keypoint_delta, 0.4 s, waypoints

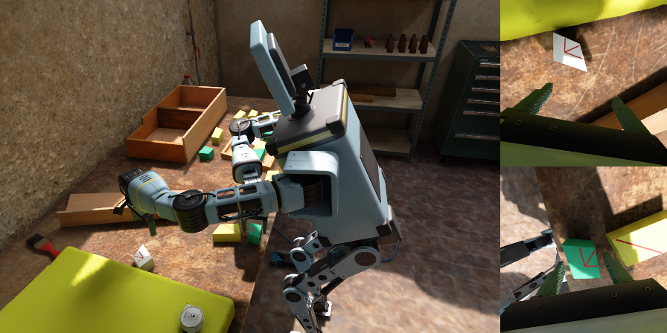R -14 959 961, 0 100 0, -98 0 20, 70. L -426 877 915, 0 100 -1, -71 0 71, 110. Base. Camera 1007, -2 56 83, 100 3 0

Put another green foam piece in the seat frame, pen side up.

R500505500500500500500500500 L500500500 B500500500
